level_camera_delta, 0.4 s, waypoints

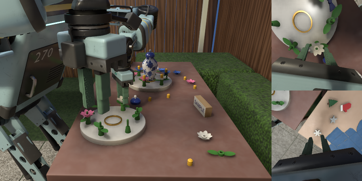R -72 179 353, 0 100 0, 79 0 -62, 27. L -54 386 803, 0 100 0, -40 0 91, 49. Base. Camera 461, 0 40 92, 100 1 0

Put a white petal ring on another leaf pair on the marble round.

R500500500 L500509500500500500497
